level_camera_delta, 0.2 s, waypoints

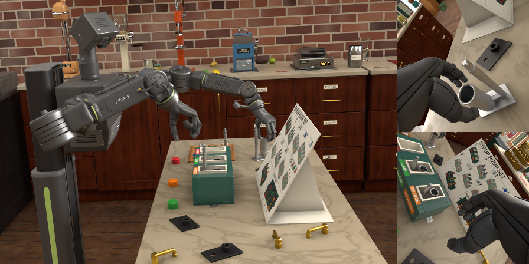R -59 395 1495, 0 100 1, 86 0 50, 41, tips 13 12 105, 20 66 106, 5 66 105, -8 34 55, -18 32 50. L 237 563 2043, 0 100 0, -62 0 79, 46, tips 13 -10 104, 20 -68 105, 5 -69 105, -8 -34 56, -17 -33 50. Base. Camera 1448, -1 25 97, 100 5 0

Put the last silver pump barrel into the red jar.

R500500500500499500501t500499500i500500500m500500500r500500500l500500499 L500502500501501500498t500497500i500502500m500503500r501500500l500500500 B501500500
